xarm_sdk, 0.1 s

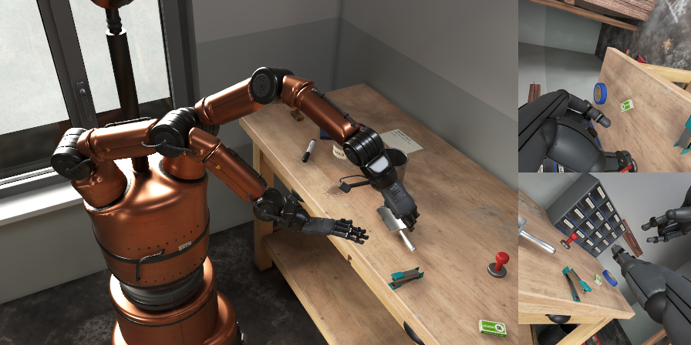R 517 383 973, 31 41 -86, 61 61 51, 25, tips 47 87 63, 22 121 81, 4 129 86, -15 121 82. L 628 483 1106, -1 43 -90, -100 -1 1, 22, tips 12 -15 105, 13 -63 105, 5 -37 62, -8 -34 56. Camera 1251 -197 1922, -71 34 -61, 43 90 0
right.set_servo_cartesian([517.4, 383.1, 972.6, 149.4, -3.3, 136.9])
right.set_gripper_position(267)
right.move_thumb(46.6, 87.0, 62.5)
right.move_index(22.1, 121.2, 81.0)
right.move_middle(3.9, 128.7, 85.6)
right.move_ring(-15.1, 121.3, 81.6)
left.set_servo_cartesian([628.0, 482.6, 1106.1, 179.2, 25.7, -90.0])
left.set_gripper_position(229)
left.move_thumb(12.4, -15.4, 104.5)
left.move_index(12.6, -62.9, 105.1)
left.move_middle(5.5, -36.5, 62.2)
left.move_ring(-8.3, -33.9, 55.7)

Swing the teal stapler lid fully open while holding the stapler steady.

right.set_servo_cartesian([516.8, 382.7, 953.6, 149.4, -3.3, 136.9])
right.set_gripper_position(265)
right.move_index(22.0, 121.0, 81.6)
right.move_middle(4.1, 129.3, 85.3)
right.move_ring(-15.2, 121.3, 81.5)
left.set_servo_cartesian([627.5, 482.4, 1087.2, 179.2, 25.7, -90.0])
left.move_thumb(12.2, -15.5, 104.5)
left.move_index(12.6, -63.1, 105.1)
left.move_middle(5.7, -36.5, 62.4)
left.move_ring(-8.5, -33.9, 56.3)
